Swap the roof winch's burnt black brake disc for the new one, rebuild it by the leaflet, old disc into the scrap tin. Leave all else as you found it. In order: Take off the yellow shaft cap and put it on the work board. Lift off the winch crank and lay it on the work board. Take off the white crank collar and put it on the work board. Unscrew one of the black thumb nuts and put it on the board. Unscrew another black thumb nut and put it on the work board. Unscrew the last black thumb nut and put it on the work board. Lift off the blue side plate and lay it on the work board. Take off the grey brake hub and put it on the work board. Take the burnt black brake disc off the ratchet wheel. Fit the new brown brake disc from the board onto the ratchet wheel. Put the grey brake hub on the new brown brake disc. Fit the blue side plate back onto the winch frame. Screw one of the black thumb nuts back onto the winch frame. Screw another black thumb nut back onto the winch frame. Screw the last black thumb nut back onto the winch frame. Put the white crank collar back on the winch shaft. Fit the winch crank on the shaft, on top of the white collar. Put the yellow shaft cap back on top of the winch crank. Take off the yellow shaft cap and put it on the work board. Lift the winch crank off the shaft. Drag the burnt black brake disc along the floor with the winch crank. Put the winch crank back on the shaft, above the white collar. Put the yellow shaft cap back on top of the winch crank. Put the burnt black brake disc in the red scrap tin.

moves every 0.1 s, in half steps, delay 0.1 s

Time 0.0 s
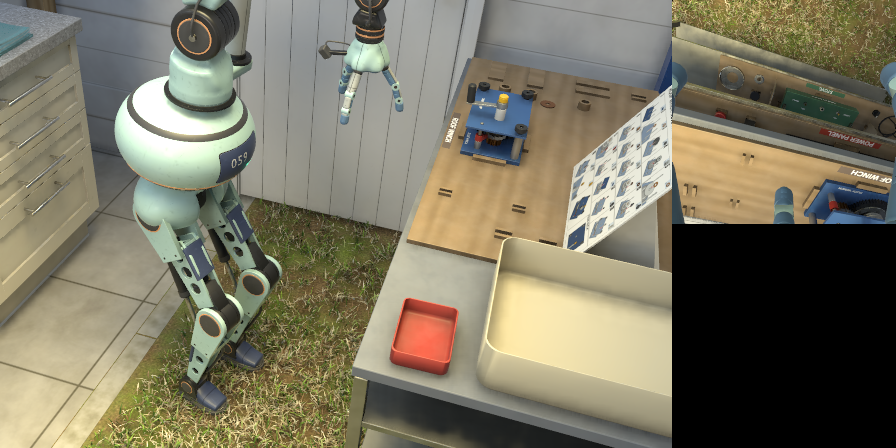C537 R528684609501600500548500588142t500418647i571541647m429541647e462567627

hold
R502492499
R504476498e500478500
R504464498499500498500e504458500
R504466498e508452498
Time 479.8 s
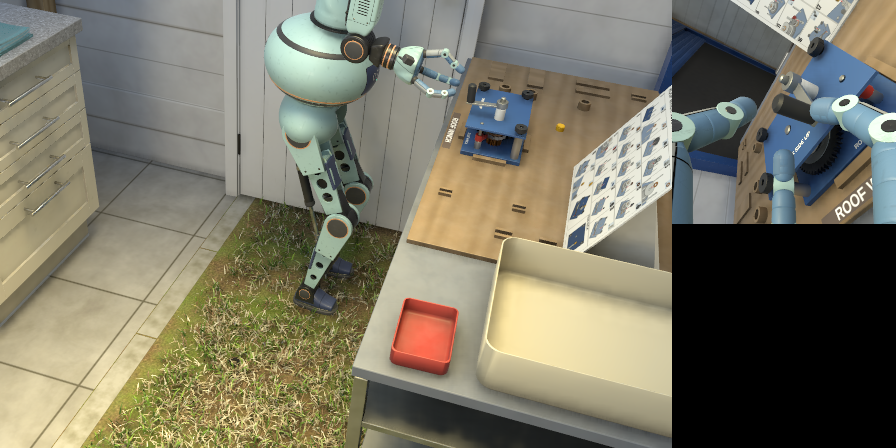C537 R585689654593517469484598505046t500469647i526515646m473515646e534591676

R536446503469470497500
R547432510458462497500t500502500i499500500m501500500
R551428515452456499500t500507498i492495497m508496497
R553428520446450499500t500501500i499499500m502499500
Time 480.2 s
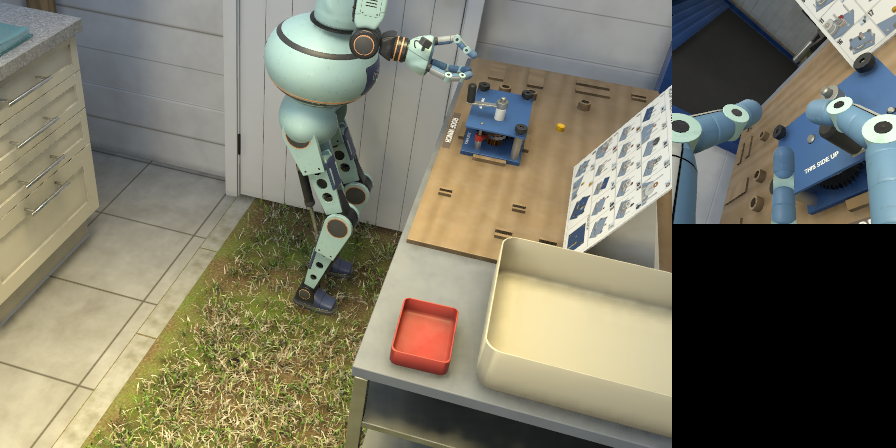C537 R593677656599511487487597478039t500473647i524514647m476514647e535586681

R554434529442444501500
R551444532439442502500
R549458533438442505500i502501500
R551472532434440506500t500499500
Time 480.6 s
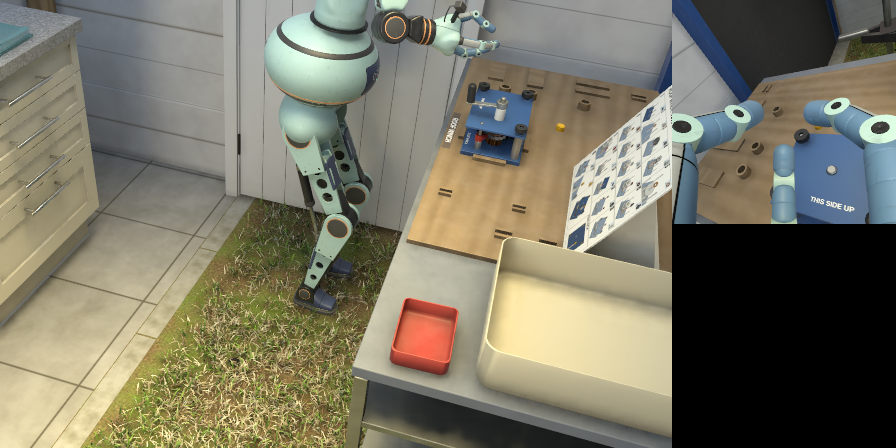C537 R605664663596515523503577436036t500474647i522513647m478513647e539579690

R551484527430438508500
R553500520428436508500
R556514513426436509500
R562530504426436509500
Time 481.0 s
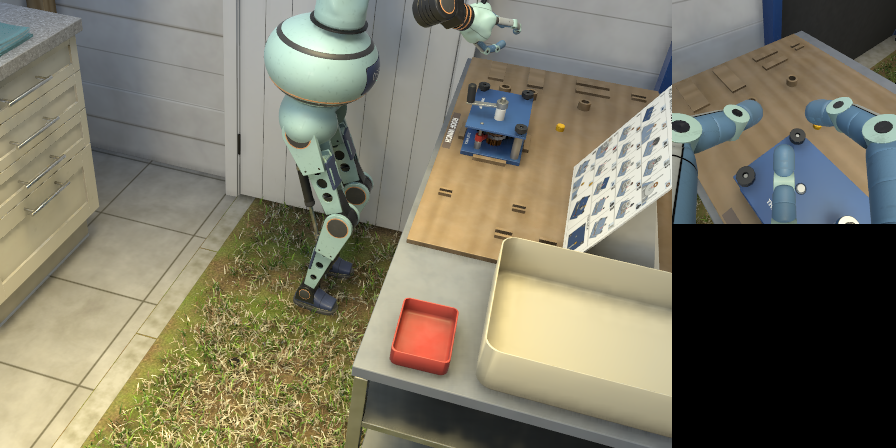C537 R615662670577540550537537414037t500473647i523513647m477513647e546576697

R569540497426434507500
R580552491427434505500
R586558489432434502500
R591566493434432500500
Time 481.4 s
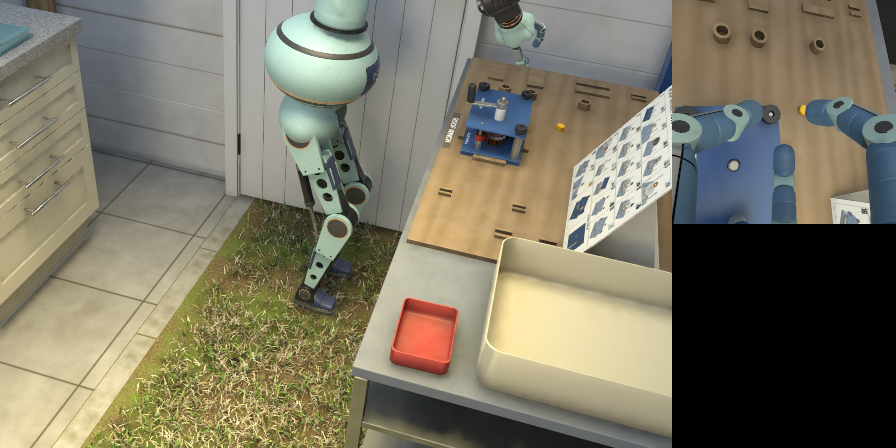C537 R628671669551569551571499430037t500473647i523513647m477513647e558580698

R595574498435430499500
R595576506442430499500
R589576513447430501500
R578574519454432503500
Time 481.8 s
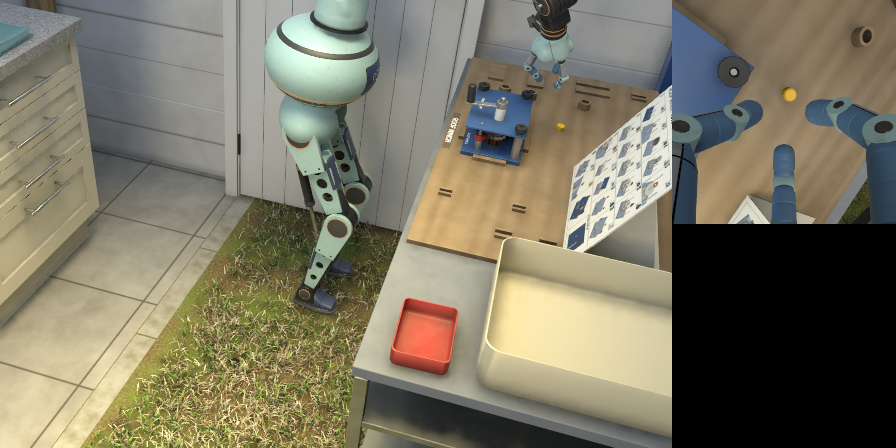C537 R648687668528590535596477483037t500473647i523513647m477513647e575591700

R566574522458432503500
R549566522464436507500
R536560521468438510500
R523550515473444513500
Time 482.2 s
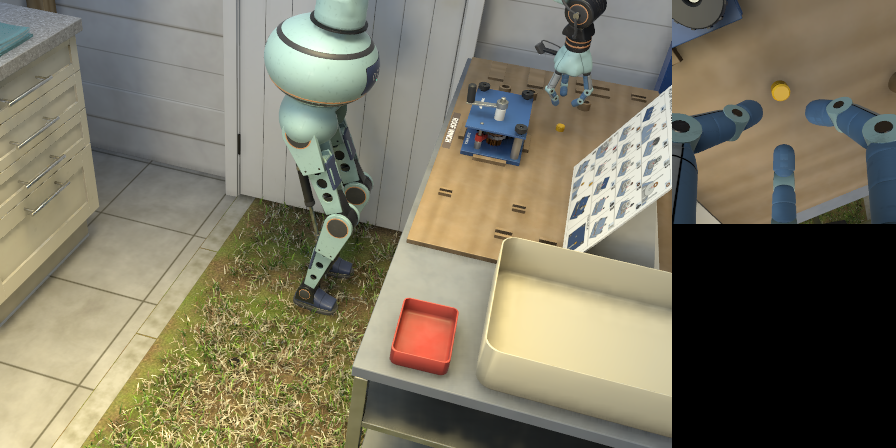C537 R663704672510599513588486545037t500473647i523513647m477513647e589603705

R512538510477454513500
R504522505486472509500
hold
R498502501498500501500
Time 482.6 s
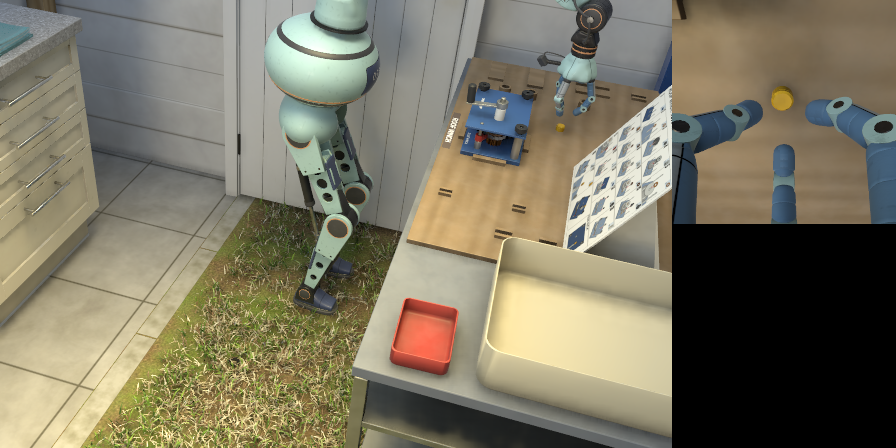C537 R666711674500600501573499569037t500473647i523513647m477513647e596610709

hold
hold
R500516500500500500500
R500534500
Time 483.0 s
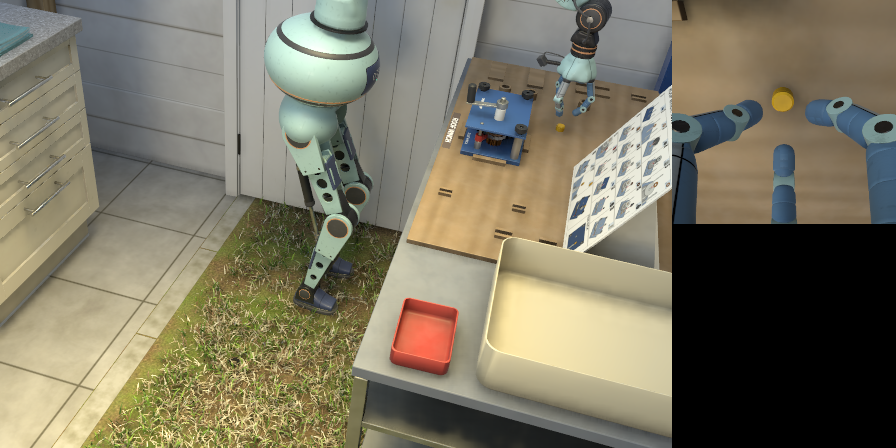C537 R666711674500600500573500569037t500473647i523513647m477513647e596610709

R500544500
R502542499
R500536500
R500524500
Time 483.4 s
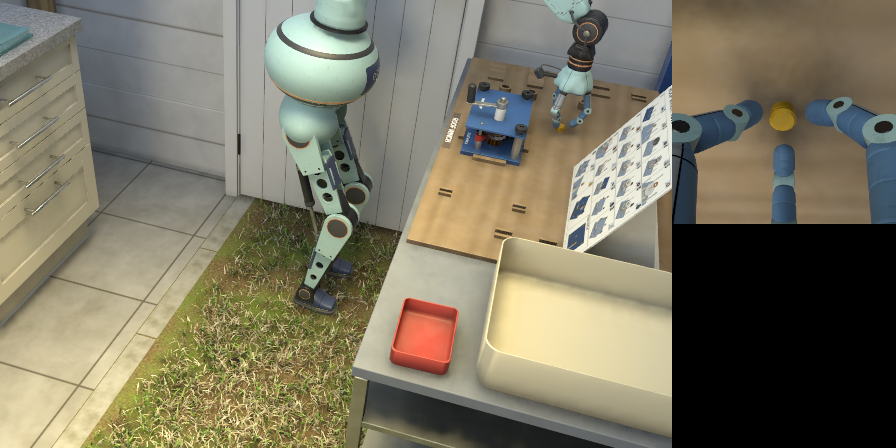C537 R666720674500600500573500569037t500473647i523513647m477513647e598615708

R500512500
R500504500
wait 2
Rt500505500i496498500m505497500
hold
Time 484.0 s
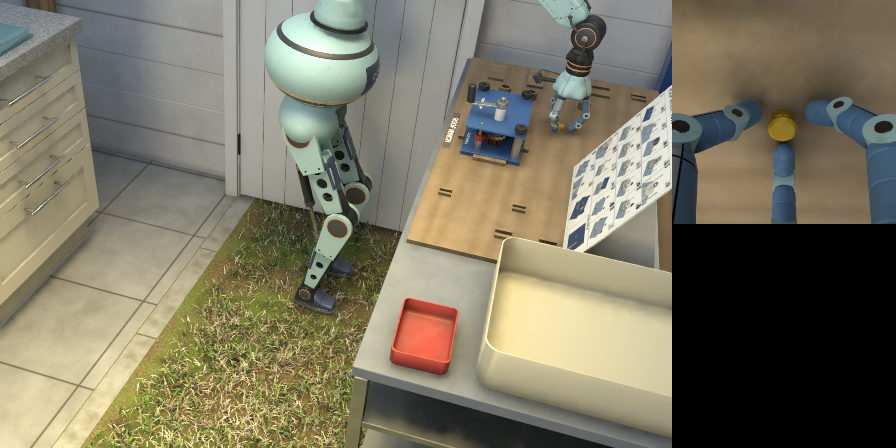C537 R666722674500600500573500569037t500473647i523513647m477513647e598616708

Rt500505500i496498500m505497500
Rt500505500i496497500m505497500
Rt500505500i496497500m505497500
Rt500505500i496497500m505497500
